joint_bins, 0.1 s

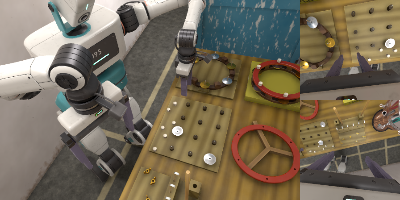R joints 140 29 -118 77 -49 101 -140, 470 -200 318, 0 0 -100, 0 -100 0, 128. L joints 107 62 -104 125 -83 87 -96, 364 251 69, 0 1 -100, 37 -93 -1, 56. Torso joints 245. Base. Camera 782 -298 820, -50 41 -76, 72 69 -11

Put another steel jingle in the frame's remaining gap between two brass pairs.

128 128 128 128 128 128 128 255 124 111 130 118 129 126 135 111 128 128 128 128
